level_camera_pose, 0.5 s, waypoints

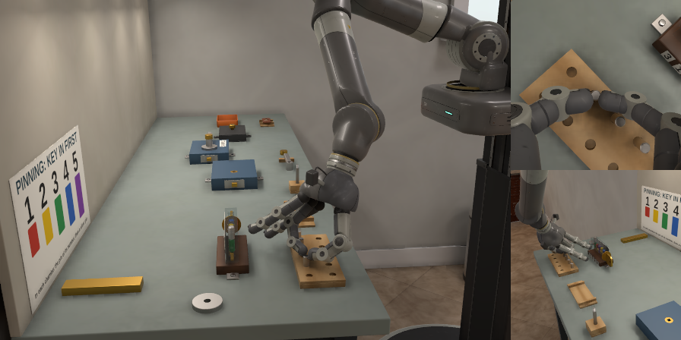R 87 468 933, -40 84 -35, -73 -6 69, 5, tips 0 -15 158, 30 121 160, 0 13 160, -30 124 157. Base. Camera 504, -1 30 95, 100 3 0
R522617483460584465427494569005t500500500i500500500m500500500r500500500 B500500500

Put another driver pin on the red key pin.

R522614483460584465427494569000t500501498i500497503m500496497r500493506
